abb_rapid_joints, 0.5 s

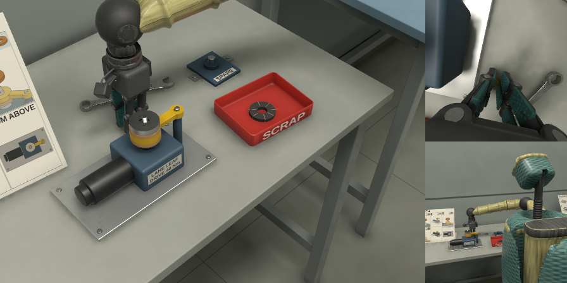R joints 101 -2 75 72 105 79 -19, 762 272 20, 0 0 -100, 100 2 0, 13. Torso joints 525. Camera 38 731 818, 51 -48 -71, -67 -74 2
MoveAbsJ [100.6,-2.4,74.5,72.4,105.2,78.6,-19.0], vmax, fine, tool0;
g_MoveTo 12.8;
Set_torso [525.1];

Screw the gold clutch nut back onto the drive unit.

MoveAbsJ [101.3,-2.2,76.3,72.4,105.2,80.4,-32.4], vmax, fine, tool0;
g_MoveTo 0.3;
